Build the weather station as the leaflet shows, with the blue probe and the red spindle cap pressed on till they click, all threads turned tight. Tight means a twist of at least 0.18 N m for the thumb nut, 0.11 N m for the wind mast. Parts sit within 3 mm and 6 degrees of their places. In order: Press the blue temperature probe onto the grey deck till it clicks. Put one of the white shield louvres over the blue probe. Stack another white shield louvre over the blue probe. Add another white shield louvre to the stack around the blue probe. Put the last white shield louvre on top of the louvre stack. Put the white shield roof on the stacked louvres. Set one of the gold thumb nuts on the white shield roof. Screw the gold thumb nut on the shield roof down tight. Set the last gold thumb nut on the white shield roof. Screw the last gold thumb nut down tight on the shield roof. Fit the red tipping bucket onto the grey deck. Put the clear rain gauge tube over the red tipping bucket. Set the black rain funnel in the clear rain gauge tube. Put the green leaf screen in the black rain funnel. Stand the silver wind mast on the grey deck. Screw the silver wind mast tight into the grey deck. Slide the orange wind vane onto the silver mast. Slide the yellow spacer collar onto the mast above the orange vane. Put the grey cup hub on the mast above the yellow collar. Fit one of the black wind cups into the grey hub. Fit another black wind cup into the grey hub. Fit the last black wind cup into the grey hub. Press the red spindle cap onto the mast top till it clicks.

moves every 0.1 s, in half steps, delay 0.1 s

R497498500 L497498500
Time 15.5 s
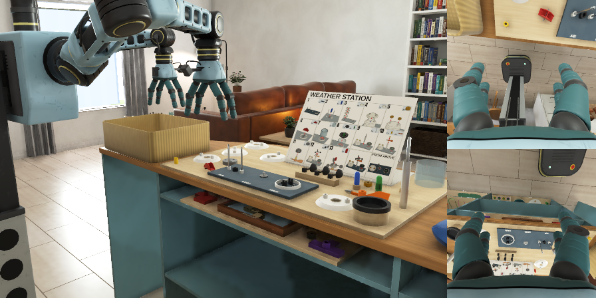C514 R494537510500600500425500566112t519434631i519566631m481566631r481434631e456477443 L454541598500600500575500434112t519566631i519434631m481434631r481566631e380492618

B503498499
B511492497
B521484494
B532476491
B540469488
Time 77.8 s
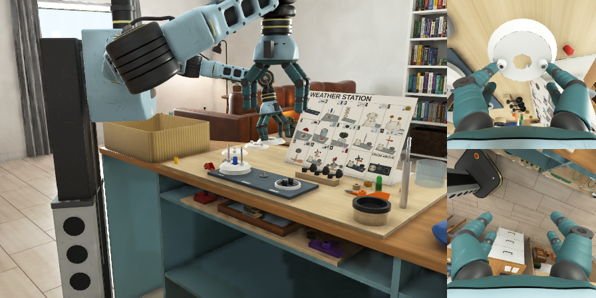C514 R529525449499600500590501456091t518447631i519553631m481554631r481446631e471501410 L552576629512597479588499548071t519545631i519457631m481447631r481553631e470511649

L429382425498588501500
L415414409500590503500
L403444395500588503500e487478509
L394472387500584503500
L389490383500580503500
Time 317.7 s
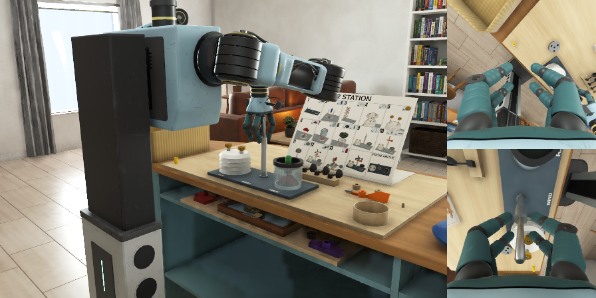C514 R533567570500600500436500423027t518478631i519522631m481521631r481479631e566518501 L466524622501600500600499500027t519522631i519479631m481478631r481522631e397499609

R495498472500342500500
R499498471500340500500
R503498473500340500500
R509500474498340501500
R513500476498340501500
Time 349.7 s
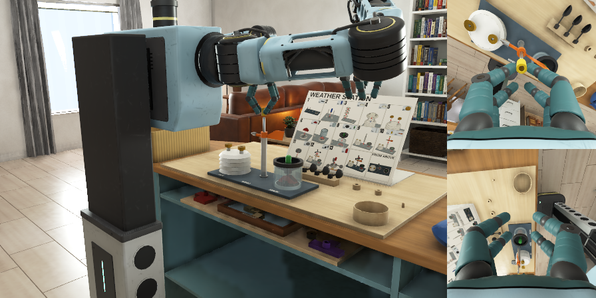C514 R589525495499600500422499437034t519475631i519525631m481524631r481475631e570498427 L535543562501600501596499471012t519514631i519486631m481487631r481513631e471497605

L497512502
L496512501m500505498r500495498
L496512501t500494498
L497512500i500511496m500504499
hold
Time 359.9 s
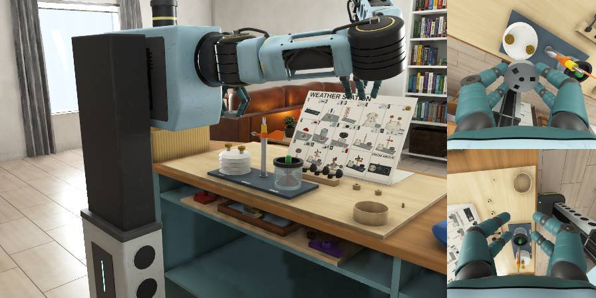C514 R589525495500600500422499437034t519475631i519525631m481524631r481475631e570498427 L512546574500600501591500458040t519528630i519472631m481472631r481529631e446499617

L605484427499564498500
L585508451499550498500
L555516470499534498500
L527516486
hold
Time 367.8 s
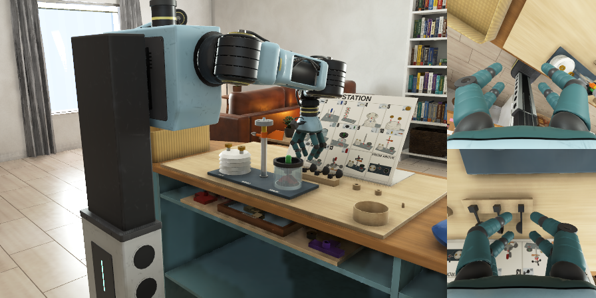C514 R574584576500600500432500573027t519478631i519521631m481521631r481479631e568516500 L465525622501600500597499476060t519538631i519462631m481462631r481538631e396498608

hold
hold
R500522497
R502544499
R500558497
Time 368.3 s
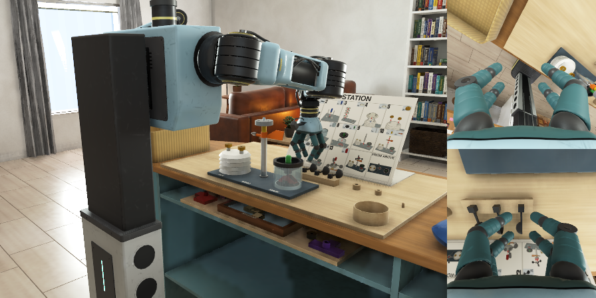C514 R574586576500600500432500573027t519478631i519521631m481521631r481479631e568517500 L465525623500600500597500477060t519538631i519462631m481462631r481538631e395498608

R499558498
R499540496
hold
hold
hold
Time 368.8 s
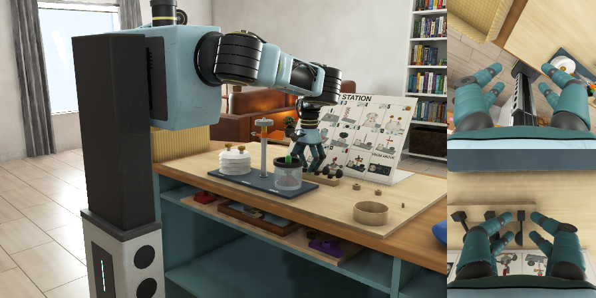C514 R575595576500600500432500573027t519478631i519521631m481521631r481479631e565521502 L465525623500600500597500477060t519538631i519462631m481462631r481538631e395498608

R499500498
hold
hold
Rt500509500i500492500
Rt500511500i500491500
Ri500491500
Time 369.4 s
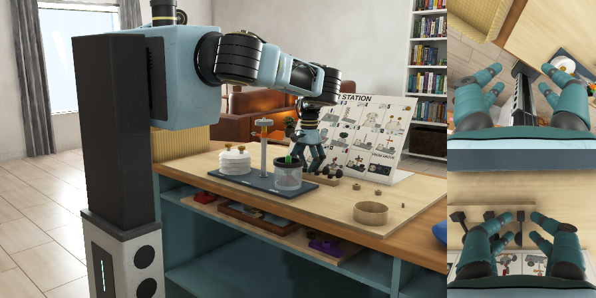C514 R574595576500600500432500573027t519478631i519521631m481521631r481479631e565521502 L465525623500600500597500477060t519538631i519462631m481462631r481538631e395498608

hold
Rt500503499
Rt500504499i500495500
Rt500506498i500493499
Rt500506498i500492499
Rt500507497i500491497
Rt500508497i500490496
Ri500489495
hold
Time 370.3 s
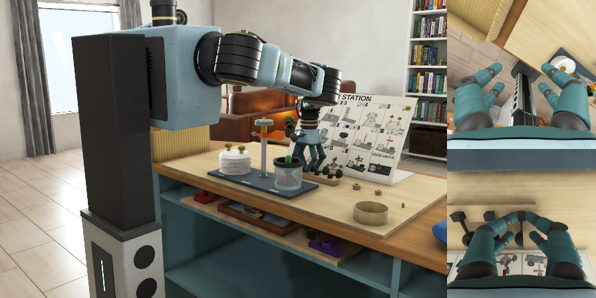C514 R574595576500600500432500573007t518488631i519512632m481521631r481479631e565521502 L465525623500600500597500477060t519538631i519462631m481462631r481538631e395498608

hold
R499466496
R498430497500498500500
R489386498502490499500
R479362498502480499500
R469344498502472499500
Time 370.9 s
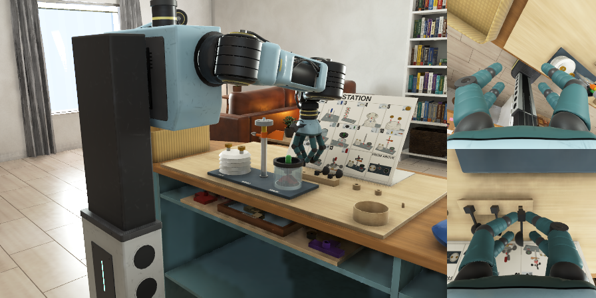C514 R574584576500600501430500572007t518489631i519512632m481521631r481479631e567517500 L465525623500600500597500477060t519538631i519462631m481462631r481538631e395498608

R463338497502466499500
R458336496500464497500
R450340496500464497500
R427358498503462498500
R401382499503460498500
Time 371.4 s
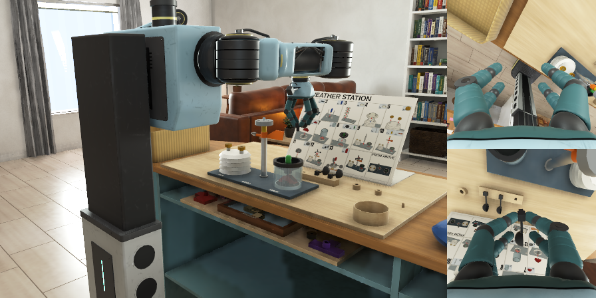C514 R567556576502600502418500557007t518489631i519512632m481521631r481479631e571504498 L465525623500600500597500477060t519538631i519462631m481462631r481538631e395498608

R374422499502460499500
R364460499502464499500
R381494499503470500500
R413514499501478502500
R449518497
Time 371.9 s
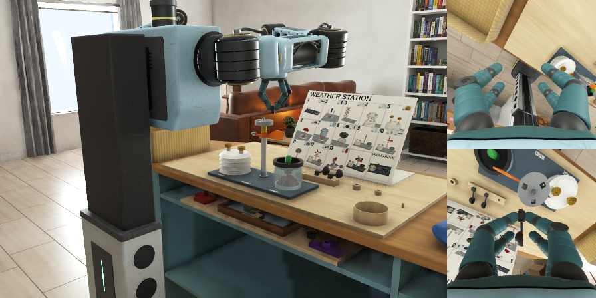C514 R544541576503600505406501533007t518489631i519512632m481521631r481479631e568497502 L465525623500600500597500477060t519538631i519462631m481462631r481538631e395498608

hold
hold
hold
R498500497
hold
R498500497501500502500
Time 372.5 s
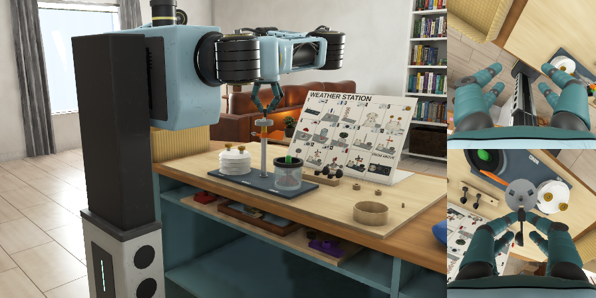C514 R539544576502600505404500529007t518489631i519512632m481521631r481479631e567499503 L465525623500600500597500477060t519538631i519462631m481462631r481538631e395498608

R501502494505500507500
R501504492508498511500
R501508492508498511500
R500510493
R499508496
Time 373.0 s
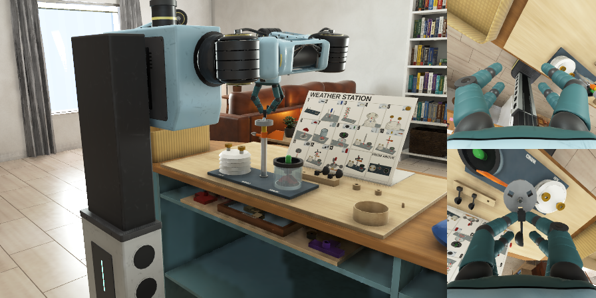C514 R539545576497600508404494528007t518489631i519512632m481521631r481479631e569500501 L465525623500600500597500477060t519538631i519462631m481462631r481538631e395498608

R499506498
R499506498
R499506496
R499510496
R501512494
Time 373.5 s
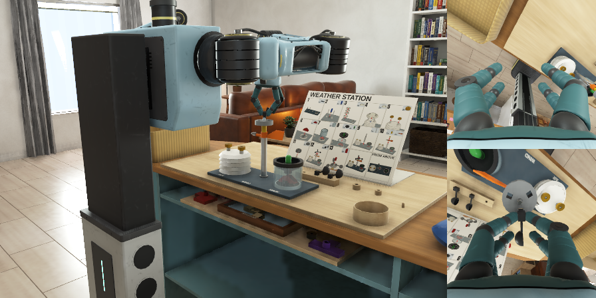C514 R539546576496600509404493528007t518489631i519512632m481521631r481479631e569501500 L465525623500600500597500477060t519538631i519462631m481462631r481538631e395498608

R500514497
R500514497
hold
hold
R499502496
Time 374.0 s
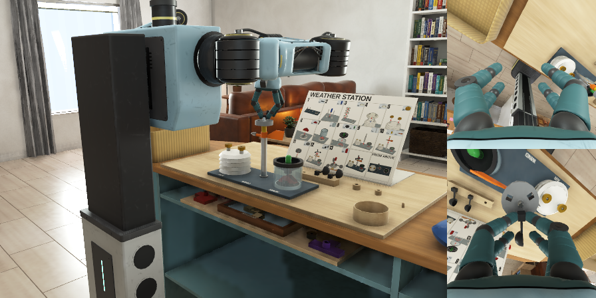C514 R539549576496600509404493528007t518489631i519512632m481521631r481479631e569502500 L465525623500600500597500477060t519538631i519462631m481462631r481538631e395498608

hold
hold
R500498497t500501500i500499499
Ri500498498
Ri500496497
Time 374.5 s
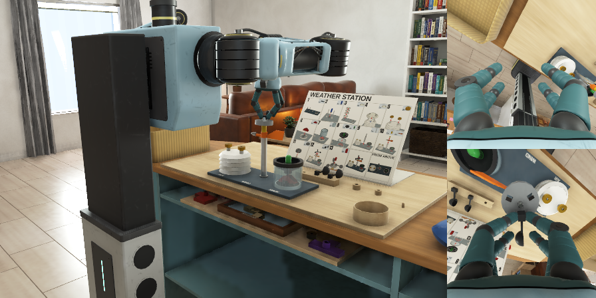C514 R539549576496600509404493528008t518488631i519513632m481521631r481479631e569503500 L465525623500600500597500477060t519538631i519462631m481462631r481538631e395498608

Rt501502499i500494497
Rt501503498i500492497
Rt501504498i500491497
hold
R499500496t499501500i500499500
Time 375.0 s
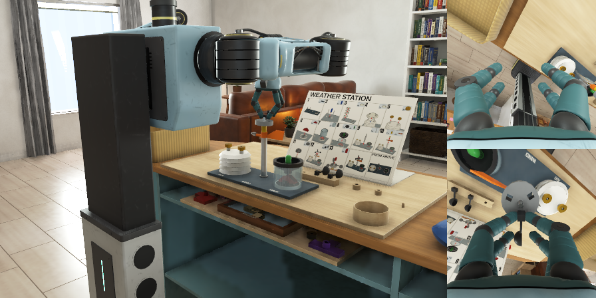C514 R539549576496600509404493528008t519488631i519512631m481521631r481479631e569503500 L465525623500600500597500477060t519538631i519462631m481462631r481538631e395498608

Rt500501500
Rt500499500i500501500
Rt500497500i500502500m500503500r500497500
Rt500495500i500504500m500505500r500495500
Rt500490500i500509500m500505500r500495500
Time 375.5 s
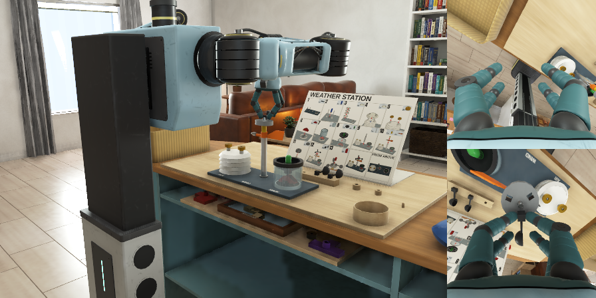C514 R539549576496600509404493528012t519486631i519514631m481523631r481477631e569503500 L465525623500600500597500477060t519538631i519462631m481462631r481538631e395498608

Rt500489500m500501500r500499500
Rt500491500m500497500r500503500
Rm500497500r500503500
Rt499497500
Rt499501500
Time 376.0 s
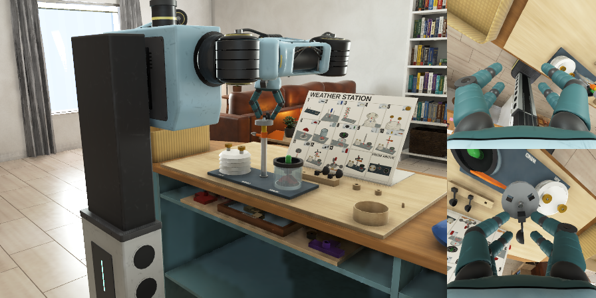C514 R539549576496600509404493528032t519474631i519522631m481523631r481477631e569503500 L465525623500600500597500477060t519538631i519462631m481462631r481538631e395498608

Rt500503500
Rt500504500
hold
hold
R499470498
R505444497500504500500
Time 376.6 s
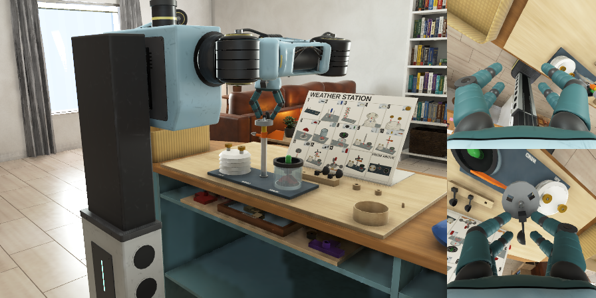C514 R539549576496600509404493528030t518476631i519523631m481523631r481477631e569503500 L465525623500600500597500477060t519538631i519462631m481462631r481538631e395498608

R541436488499514498500
R582450478496524498500
R620474468494530499500
R639496464494530499500
R639526464494532499500
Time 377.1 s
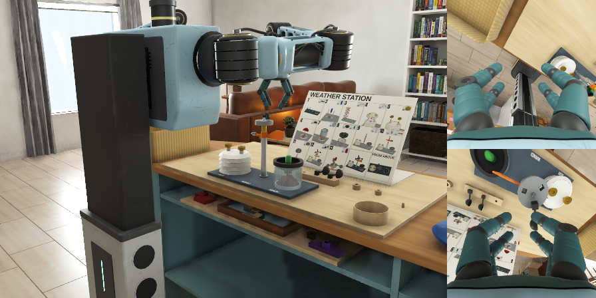C514 R548540574497600508407495538029t518477631i519523631m481523631r481477631e571498497 L465525623501600500597499477060t519538631i519462631m481462631r481538631e395498608

R629556467493534497500
R606590473493534497500
R584616477493532497500
R566634482495530496500
R554642483496530498500
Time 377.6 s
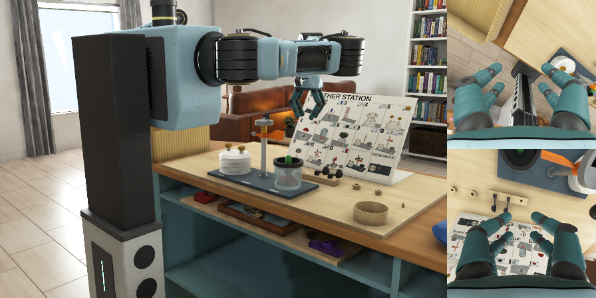C514 R573551569499600504418497557029t518477631i519523631m481523631r481477631e575503490 L465525623500600500597500477060t519538631i519462631m481462631r481538631e395498608

R546642485496528498500
R538634488496526498500
R527614490496518498500
R517586493499512498500
R507554495
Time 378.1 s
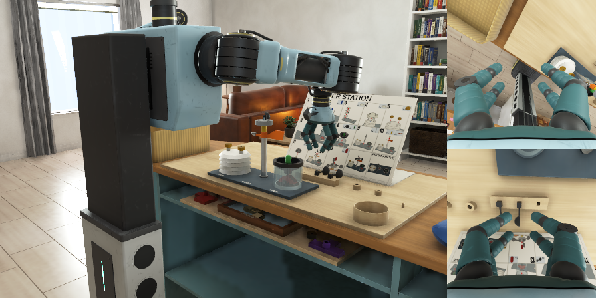C514 R582577567500600500430500571029t518477631i519523631m481523631r481477631e573514491 L465525623500600500597500477060t519538631i519462631m481462631r481538631e395498608

hold
hold
hold
hold
hold
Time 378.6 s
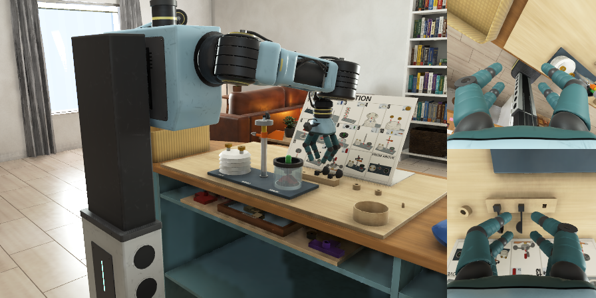C514 R583584566500600500432500573029t518477631i519523631m481523631r481477631e573517491 L465525623500600500597500477060t519538631i519462631m481462631r481538631e395498608

R500522497t500501500i500499500m500499500r500501500
R499544498500502500500
R499558498
R499558498
R500540497
R499522496
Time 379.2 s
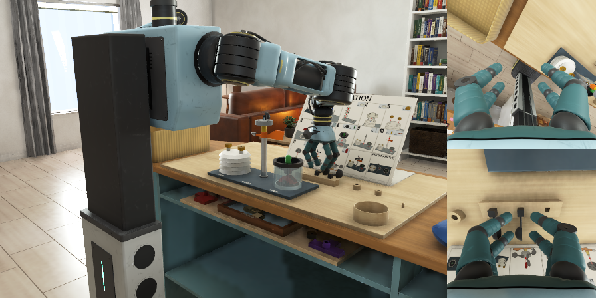C514 R583591567500600500432500574027t518478631i519522631m481522631r481478631e571520493 L465525623500600500597500477060t519538631i519462631m481462631r481538631e395498608

hold
R499502496
hold
hold
Rt500509500i500492500
Rt500511500i500489500
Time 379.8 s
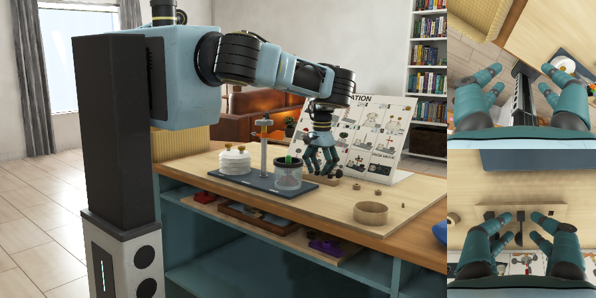C514 R583595567500600500432500574027t518478631i519522631m481522631r481478631e571521493 L465525623500600500597500477060t519538631i519462631m481462631r481538631e395498608

hold
hold
Rt500503499
Rt501504499i500495499
Rt501506498i500493498
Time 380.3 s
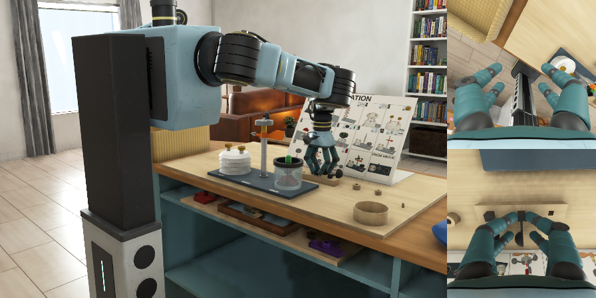C514 R583595567500600500432500574009t518488631i519513632m481522631r481478631e571521493 L465525623500600500597500477060t519538631i519462631m481462631r481538631e395498608

Rt501506498i500492497
Rt500507497i500491495
Ri500490495
Rt499508497i500489494
hold
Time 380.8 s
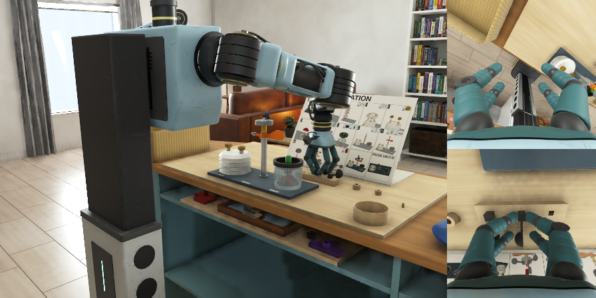C514 R583595567500600500432500573007t519489631i519512631m481522631r481478631e571521493 L465525623500600500597500477060t519538631i519462631m481462631r481538631e395498608

hold
R499466498
R496432498500494500500
R489392498502466499500
R480370497502434499500
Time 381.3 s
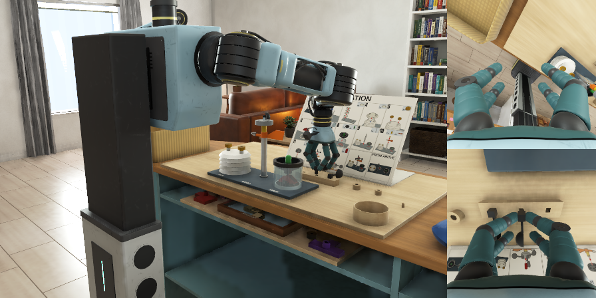C514 R583589567500600500431500572007t518489631i519512631m481522631r481478631e571520492 L465525623500600500597500477060t519538631i519462631m481462631r481538631e395498608

R472356495502406499500
R465350496502388499500
R462346495502380499500
R462348495500378500500
R457354494501376502500
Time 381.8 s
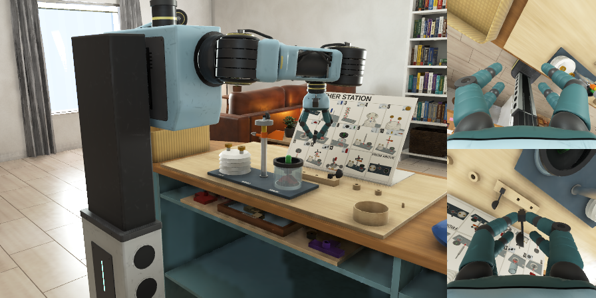C514 R577561567501600503401500516007t518489631i519512630m481522631r481478631e575508488 L465525623500600500597500477060t519538631i519462631m481462631r481538631e395498608

R448364496501376502500
R430386496501376502500
R410410495501376502500
R388440494501378502500
R369466496500382503500
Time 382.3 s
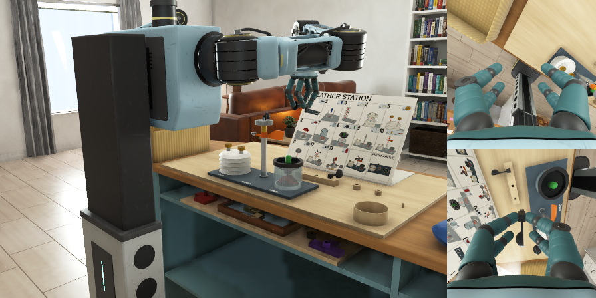C514 R565538566498600503421500438007t518489631i519512630m481522631r481478631e575498489 L465525623500600500597500477060t519538631i519462631m481462631r481538631e395498608

R356488495500384503500
R350504494501384504500
R358520494501386504500
R372532493501392504500
R405540494500414503500
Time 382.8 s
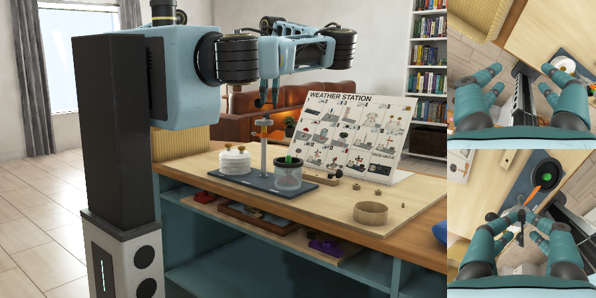C514 R537537566495600500488500401007t518489631i519512630m481522631r481478631e571498496 L465525623500600500597500477060t519538631i519462631m481462631r481538631e395498608

R438540495500440503500
R467530494500466503500
R485518496
hold
hold
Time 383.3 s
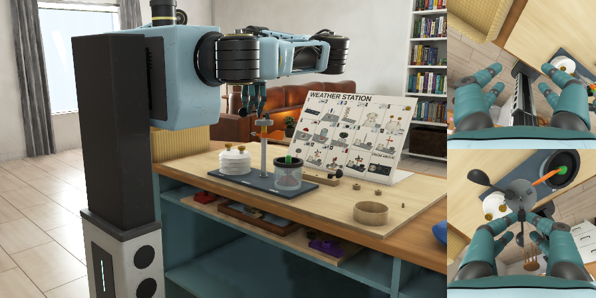C514 R527543565494600498522499402007t518489631i519512630m481522631r481478631e569501501 L465525623500600500597500477060t519538631i519462631m481462631r481538631e396498608

hold
hold
R502500496501496502500
R504504495501488502500
R504508495501486502500
R504510495
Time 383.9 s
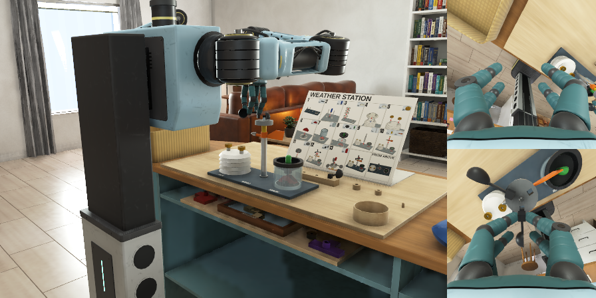C514 R527544565494600498524500403007t518489631i519512630m481522631r481478631e569502501 L465525623500600500597500477060t519538631i519462631m481462631r481538631e395498608

R502510496502494499500
R500508497
hold
R500504497
R500504497500502500500
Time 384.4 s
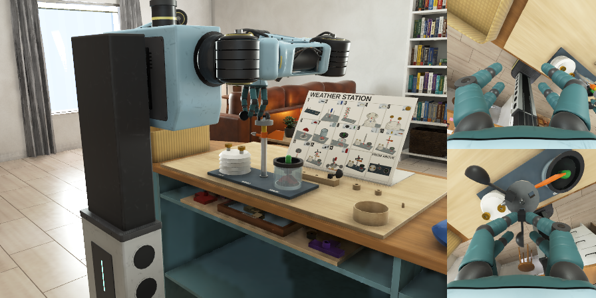C514 R528546565494600499529500404007t518489631i519512630m481522631r481478631e569503500 L465525623500600500597500477060t519538631i519462631m481462631r481538631e395498608

R500506497500504500500
R499508498500506500500
R497510500500508500500
R498512501500510500500
R498512501500512500500
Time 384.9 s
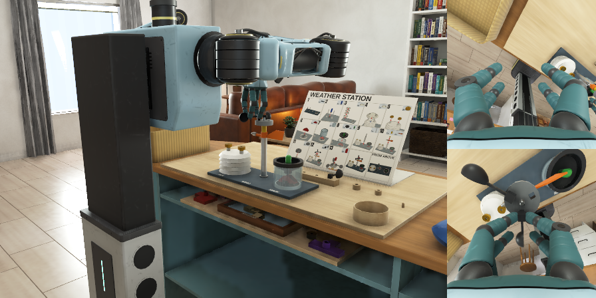C514 R527547565494600499525500403007t518489631i519512630m481522631r481478631e569503500 L465525623500600500597500477060t519538631i519462631m481462631r481538631e396498608

R500510500501510502500
hold
hold
hold
hold
